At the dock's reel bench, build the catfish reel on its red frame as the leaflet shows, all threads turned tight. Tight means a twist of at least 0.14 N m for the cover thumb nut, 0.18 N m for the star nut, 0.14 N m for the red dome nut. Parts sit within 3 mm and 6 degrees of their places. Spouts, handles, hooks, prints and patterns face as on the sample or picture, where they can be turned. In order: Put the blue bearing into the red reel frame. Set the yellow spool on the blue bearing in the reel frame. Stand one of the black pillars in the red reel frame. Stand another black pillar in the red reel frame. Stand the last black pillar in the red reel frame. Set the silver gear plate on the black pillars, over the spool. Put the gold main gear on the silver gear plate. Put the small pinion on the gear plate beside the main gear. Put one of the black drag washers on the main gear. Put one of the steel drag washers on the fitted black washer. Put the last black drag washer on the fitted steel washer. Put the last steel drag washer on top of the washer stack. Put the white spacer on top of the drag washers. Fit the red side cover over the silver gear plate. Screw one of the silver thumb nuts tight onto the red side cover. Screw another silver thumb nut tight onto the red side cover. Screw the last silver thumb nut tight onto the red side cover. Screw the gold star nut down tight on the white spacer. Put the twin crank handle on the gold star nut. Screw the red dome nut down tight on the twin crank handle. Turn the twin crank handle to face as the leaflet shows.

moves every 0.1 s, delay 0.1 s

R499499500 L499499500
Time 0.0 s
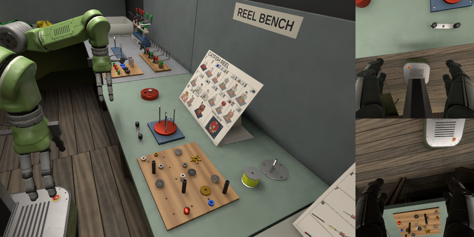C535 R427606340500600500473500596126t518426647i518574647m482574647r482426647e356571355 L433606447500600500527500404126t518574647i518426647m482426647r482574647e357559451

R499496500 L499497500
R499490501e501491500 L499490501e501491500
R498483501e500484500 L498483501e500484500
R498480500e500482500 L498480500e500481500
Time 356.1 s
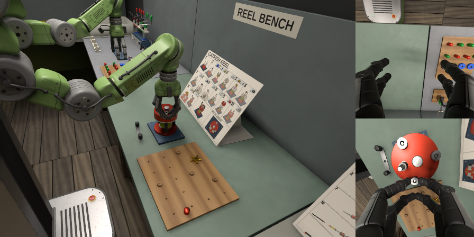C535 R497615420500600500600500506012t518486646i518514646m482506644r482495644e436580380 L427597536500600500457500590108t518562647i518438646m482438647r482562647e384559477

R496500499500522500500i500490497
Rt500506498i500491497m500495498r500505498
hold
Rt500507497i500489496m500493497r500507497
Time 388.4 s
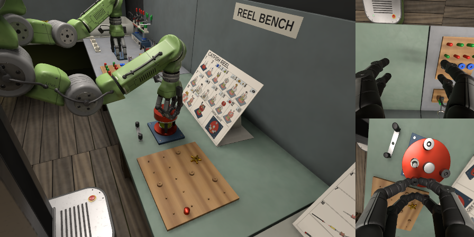C535 R500616421500600500573500568011t518487645i518514645m482505645r482495645e438576381 L427597536500600500457500590108t518562647i518438646m482438647r482562647e385561477

R497499497500520500500
R497499497500520500500
R496499497500519500500
R498499498500512500500
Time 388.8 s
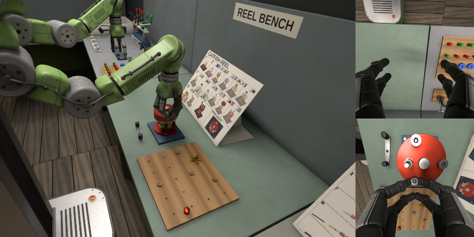C535 R499616420500600500590500544010t517487645i518514645m482505645r482495645e437578380 L427597536500600500457500590108t518562647i518438646m482438647r482562647e385561477

R499499498500505500500
hold
R499499499
Rt501519491i499472485m500473483r500527483
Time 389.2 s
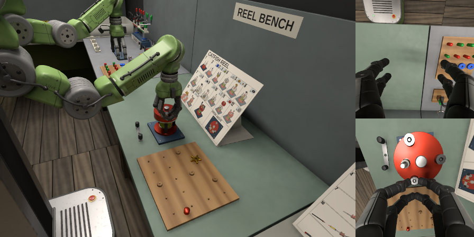C535 R499616419500600500594500534010t517487645i518513645m482505645r482495645e437578380 L427597536500600500457500590108t518562647i518438646m482438647r482562647e385561477

R498499501501499500500t500506497i500490496m500490495r500510495
R498499501500498500500t499499500i500501500m500501500r500499500
R499499501500497500500t499499500i500501500m500501500r500499500
R500499501500493500500t500498500i500501500m500501500r500499500
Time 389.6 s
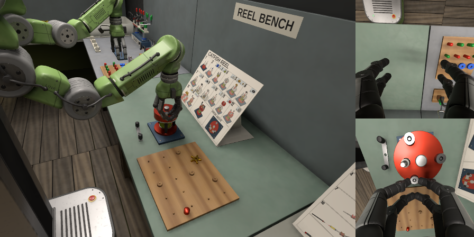C535 R499616419500600500594500535012t517486645i518514646m482506646r482494645e437578380 L428597536500600500457500590108t518562647i518438646m482438647r482562647e385561477

R502499502500476500500t500498500i500502500m500501500r500499500
R504499503500460500500t500497500i500503500m500503500r500497500
R505499504500452500500
R504500504500454500500t501499500m500505500r500494500
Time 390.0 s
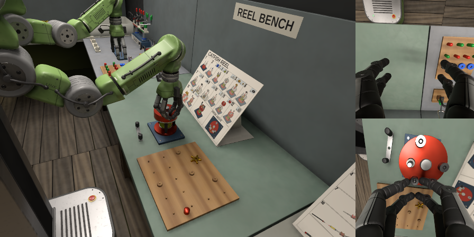C535 R500616421500600500577500564018t517483646i518517646m482508646r482492646e438577381 L427597536500600500457500590108t518562647i518438646m482438647r482562647e385561477

R502500503500471500500m500509500r500492500
R500499500t501500501m500508501r500492501
hold
R499499499501500500500i500500501
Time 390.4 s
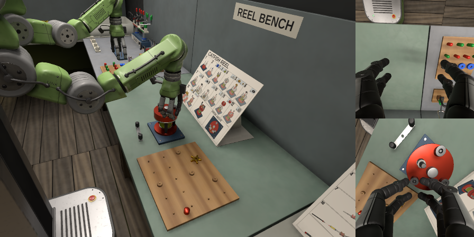C535 R501616422500600500543500590020t518482646i518518646m482516646r482485646e439575382 L427597536500600500457500590108t518562647i518438646m482438647r482562647e385561477

R499500499m500502500
Rr500499500
hold
hold
hold
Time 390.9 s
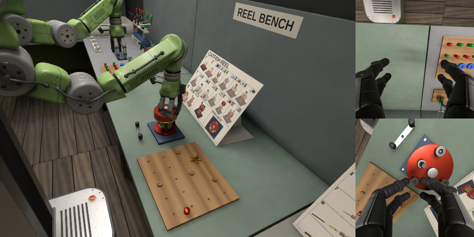C535 R501616422500600500543500590021t518481647i518519647m482519646r482481646e439575382 L427597536500600500457500590108t518562647i518438646m482438647r482562647e385561477

hold
Ri500501500
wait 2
R499500499500501500500t501505500i500495500m500495500r500505500
hold
Rt500505500
R500500499500499500500t500500499i500495500m500495500r500505500
Ri500500499m500495500r500505500
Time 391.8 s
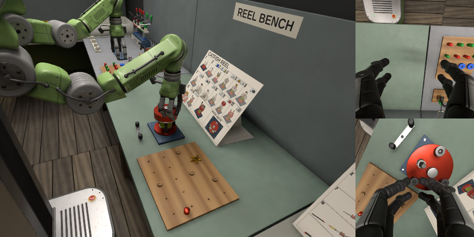C535 R501616422500600501543500590015t519485647i518516647m482515647r482486646e439575381 L427597536500600500457500590108t518562647i518438646m482438647r482562647e385561477

Rm500495500r500505500
Ri500501500m500495500r500505500
Rt500499500m500495500r500505500
Ri500501501m500495500r500505500
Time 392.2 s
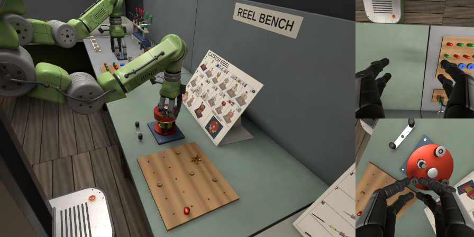C535 R501616422500600500543500590016t519484646i518516646m482509647r482491647e439575382 L427597536500600500457500590108t518562647i518438646m482438647r482562647e385561477

R499500498500501500500t500505499i500493498m500493497r500507497
Rt500516494i500479490m500479488r500521488
Rt500524488i500466480m500468477r500532477
R499500499500502500500t500525487i500464478m500466475r500534475
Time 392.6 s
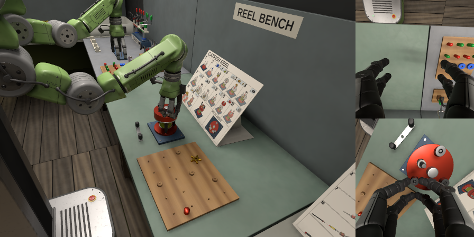C535 R501616422500600500543500590012t519486646i518515646m482506646r482495646e439575381 L427597536500600500457500590108t518562647i518438646m482438647r482562647e385561477

R499499498500505499500t500525486i500463478m500465475r500535475
R499499497500511499500
R498499497500516500500
R498499497500519500500
